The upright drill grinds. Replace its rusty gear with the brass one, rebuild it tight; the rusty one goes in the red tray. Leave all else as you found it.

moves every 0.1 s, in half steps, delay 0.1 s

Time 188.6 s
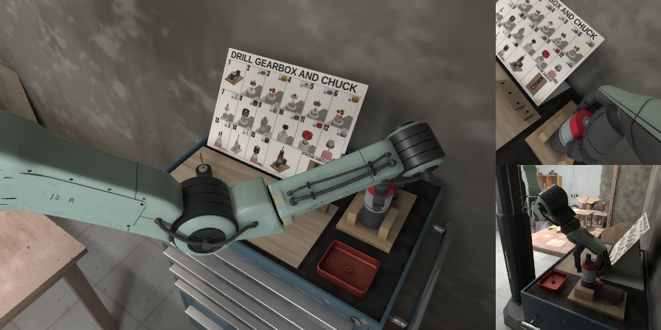C542 R566651386499600500547500588048t519522649i531589650m508589650r487550569e475612339

R499498502498572499500t502519497r500501498
R500498500501572498500r500501499
R500498500501570498500t503521496
R499498502498570499500
R499498502498570499500t503523495i498489498m499489497
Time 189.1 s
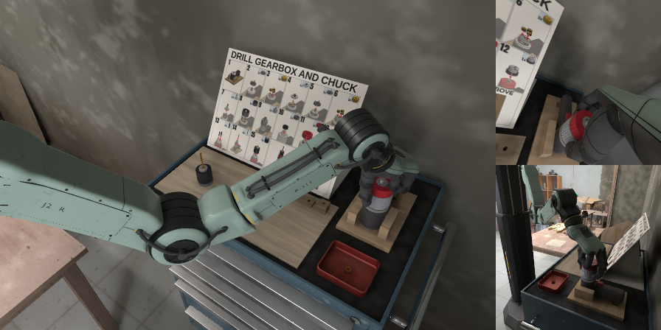C542 R566651386500600501592500539048t519522649i531589650m508589650r487551568e463622344

R500498500498570499500
R500498500497570501500t503524495
R499498502497572501500t503525495i499488498m500488497
R500498500498574499500
R500498500498574499500
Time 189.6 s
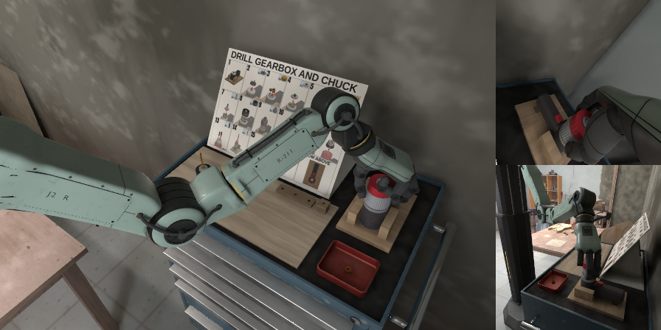C542 R566651386500600501596500471048t520522649i531589650m508589650r487551568e462620354

R499498502497576501500
R500498500499574502500
R500498500499566502500t502523495
R500498500497558501500
R499498502496552502500t502517497i499492499m500492498
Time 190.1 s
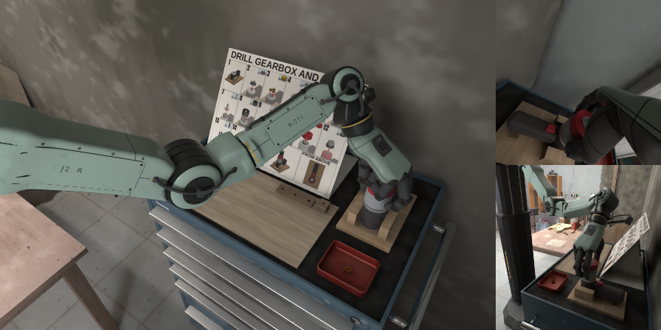C542 R566651386501600501559500419048t519522649i531589650m508589650r487551568e470605365

R500498500499544502500t501506499i500497499m500497499
R500498500501534503500t500499500i500501500m500500499
R498498499499518502500m500501500
Rt501499500i500501500
Ri500501500m500501500
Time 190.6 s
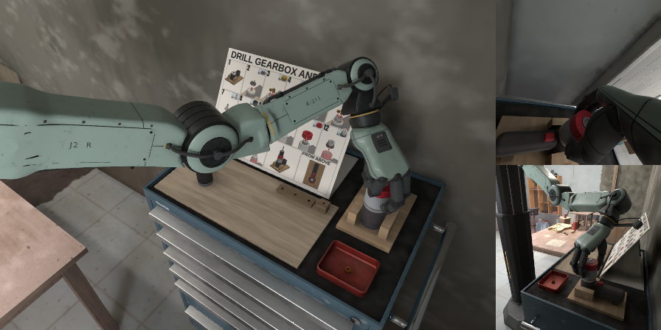C542 R566651386501600500536500407052t519520649i531591650m508591650r487551568e476594369

R498500499502496501500t501498500i500503500m500502500
R500500500502484501500t501497500i500503500m500504500
R500500500500470500500t500497500m500502500
R500500500500456500500t500499500r500498505
R498500499500448500500r500497508
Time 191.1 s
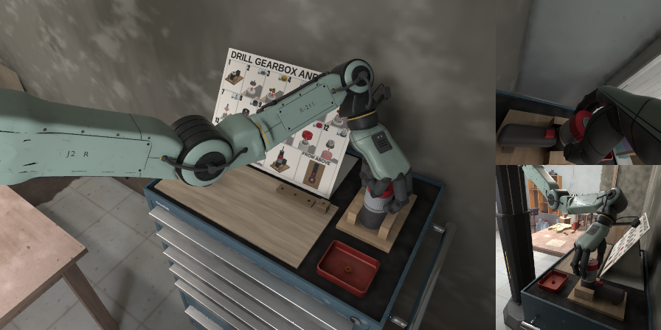C542 R566650386500600500556500417058t520517649i531594650m509594650r487551569e472603366

R498500499500442500500t500501500r500497508
R498502499500434500500r500499507
R500502500500428500500
R500500500501426498500
R500500500501426498500r500500501
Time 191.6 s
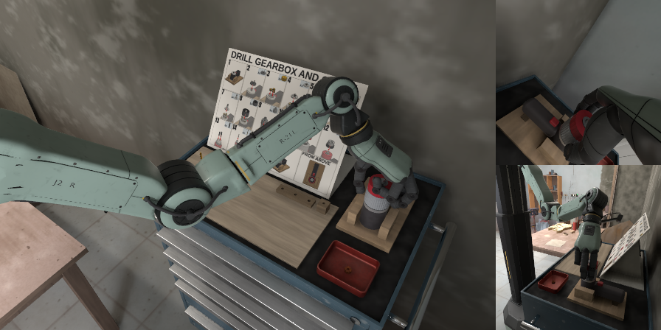C542 R566650386500600500594500467058t520518649i531594650m509594650r487548579e463619355

R498500499502426501500r500500501
R500500500502428501500
R503500499503430499500
R500502500503430499500
R500500500502430501500
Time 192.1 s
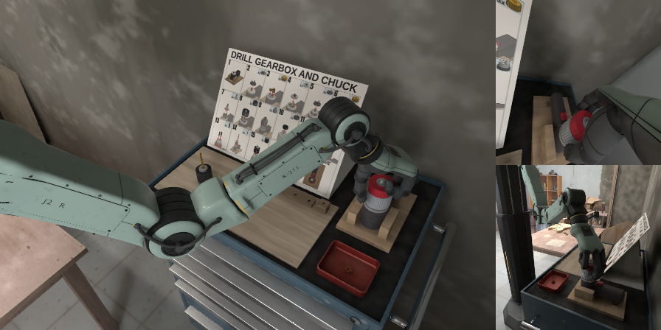C542 R566651386501600499594500535058t520518649i531594650m509594650r487548580e462622345

R500500500502430501500
R500500500503430502500
R501500498503428502500
R501500498501426503500
R500500500501432503500
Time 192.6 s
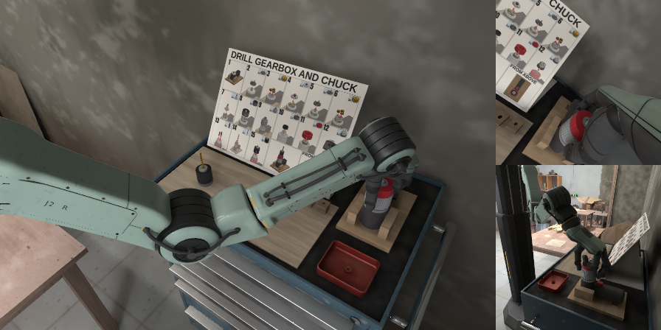C542 R566651386501600499550500587058t520518649i531594650m509594650r487548580e473614339

R502498501502438501500
R499498502502444501500
R500498500501450503500t499504500i499496500m500496500
R500500500501460503500t499505500i499495500m500495500
R500498500500474500500i500495500m500495500
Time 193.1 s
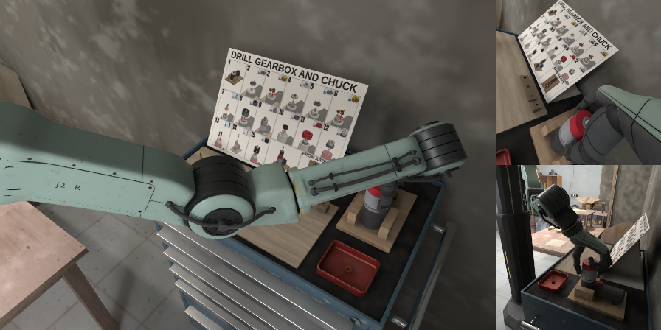C542 R566651386500600500501500600053t520519649i531591650m508591650r487548580e487595340

R498498499500488500500t500501500i501500500m500499500
Rt500513498i500494499m499494498r500500498
Rt502526495i498488498m499488496r500500496
Rt503536490i498483496m499483494
R500498500500508500500t502534491m500484495r500500496
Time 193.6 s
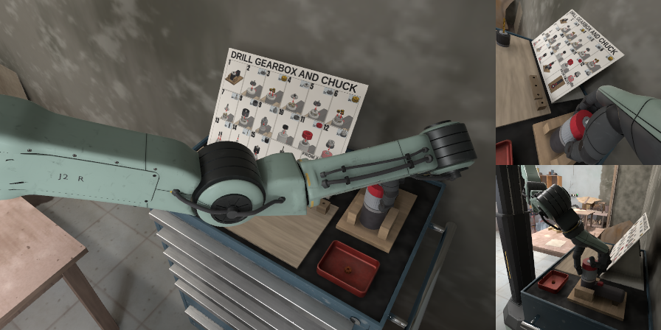C542 R566651386500600500496500600048t520522648i531589650m508590649r487548576e488593340

R502498501500522500500t502534491i498482496m500482495r500500497
R501498503500536500500t502532492i498483497m500483495r500500497
R499498502501546498500t502530493i498485497m499484496r500501497
R500498500501550498500t502527494i498487498m499487497r500501497
R500498500500556500500t502522496i499490498m500489497r500501497
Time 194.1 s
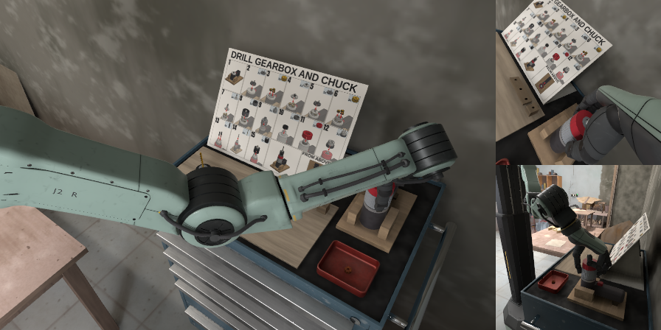C542 R566651386500600500530500595048t519522649i531589650m508589650r487549572e478608339

R502500501500564500500t502519496i499491498m500490497r500501497
R500500500498570499500t501518497
R500500500498572499500t501517497i499492499m500491498r500501498
R500500500500572500500t501519497i498491499r500502499
R500498500500572500500t501522496i498490498m500489497
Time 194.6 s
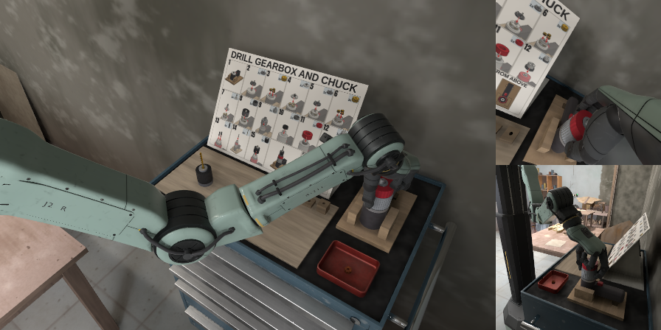C542 R566651386500600500582500557049t520522649i531589650m508590650r487551568e466620342

R500500500498572499500t501521496
R500500500498572499500
R500500500498572499500t502520496m499490497
R500500500498572499500
R498498499499572502500t502521496m500489497
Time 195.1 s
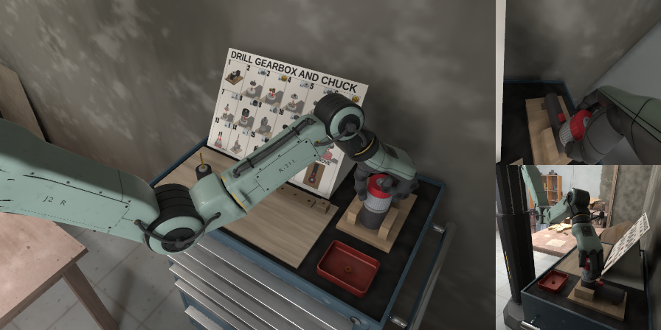C542 R566651386500600501600500491048t520522649i531589650m508589650r487552568e461622351

R498498499499574502500t502523495i499489498
R500500500498576499500t501524495i499488498m500488497
R498498499498576499500
R498498499499568502500
R500498500499558502500t501523496
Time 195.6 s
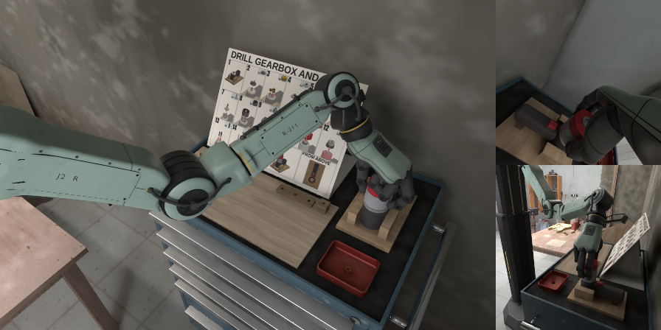C542 R566651386500600501570500429048t520522649i531589650m508589650r487552568e468610362

R498498499499554502500
R498498499499548502500t501511498i499494499m500494498
R498500499500540500500t501500500i500501500m500499500
R498498499500526500500m500501500
R497498501t501500500i500501500
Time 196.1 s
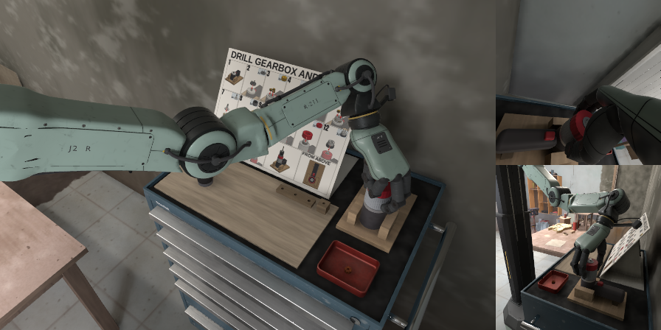C542 R566651386500600500537500407051t520520649i531590650m509591650r487552568e476594369

Rt500500499i500501500m500501500
R500500500500496500500t500499500i500501500m500501500
R500500500500490500500t500496500i500504500m500504500
R500500500500478500500
R500500500500464500500t500498500i500502500m500502500r500499502
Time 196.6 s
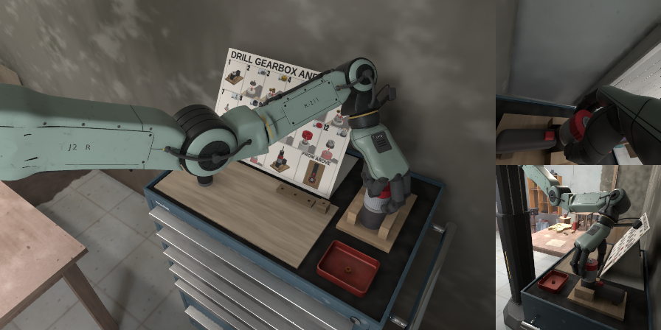C542 R566651386500600500544500410058t520517649i531594650m509595650r487552568e475598368

R498500499500452500500t500501500r500498506
R498500499500444500500r500497508
R498500499500438500500i499500500r500498508
R500500500501430498500r500499506
R500502500501426498500
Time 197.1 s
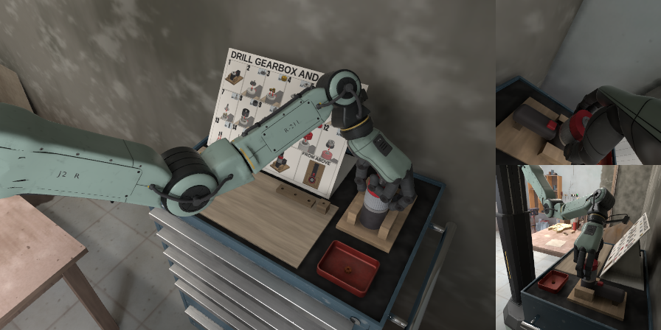C542 R566651386500600500585500448058t520518649i531594650m509595650r487549578e465615359

R501502498500426500500
R500500500502426501500
R500500500502428501500
R500500500503430499500
R500500500503430499500
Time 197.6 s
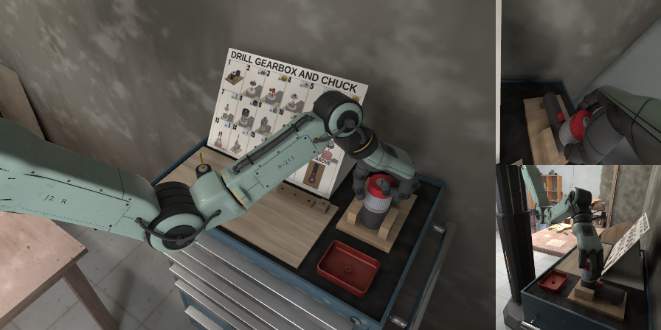C542 R566651386500600499599500515058t520518649i530594650m509595650r487549579e461622348

R500500500502428501500
R502500501502430501500r500500501
R503500499502430501500
R501500498503428502500
R500500500502428504500
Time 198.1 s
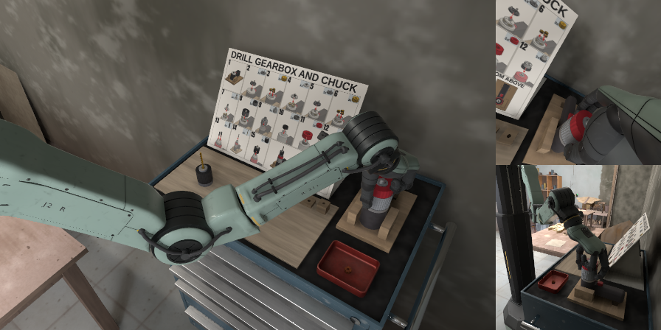C542 R566651386501600499567500574058t520518649i530594650m509595650r487549580e469618341

R500500500501428503500
R500498500502434501500
R500498500502442501500
R499498502501446503500t499502500i500498500m500497499
R500498500501456503500t499505500i500495500m500494500
